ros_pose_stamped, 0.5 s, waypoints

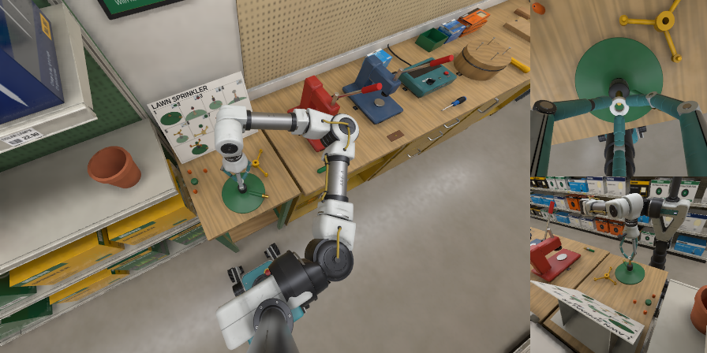R 439 -112 137, 0 0 -100, -70 -71 0, 21, tips 0 -17 199, 16 8 199, -14 9 199. Camera 92 -36 909, 37 -20 -91, -48 -88 0
pose: {position: {x: 0.4387, y: -0.1118, z: 0.1368}, orientation: {x: -0.925, y: 0.380, z: 0.002, w: 0.000}}
gripper: {position: 0.0209}
thumb: {thumb_x: 0.0000, thumb_y: -0.0166, thumb_z: 0.1991}
index: {index_x: 0.0155, index_y: 0.0083, index_z: 0.1990}
middle: {middle_x: -0.0135, middle_y: 0.0090, middle_z: 0.1989}

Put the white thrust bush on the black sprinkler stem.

pose: {position: {x: 0.4383, y: -0.1114, z: 0.0943}, orientation: {x: -0.925, y: 0.381, z: 0.002, w: 0.000}}
gripper: {position: 0.0064}
thumb: {thumb_x: 0.0000, thumb_y: -0.0097, thumb_z: 0.1974}
index: {index_x: 0.0055, index_y: 0.0033, index_z: 0.1961}
middle: {middle_x: -0.0050, middle_y: 0.0035, middle_z: 0.1961}
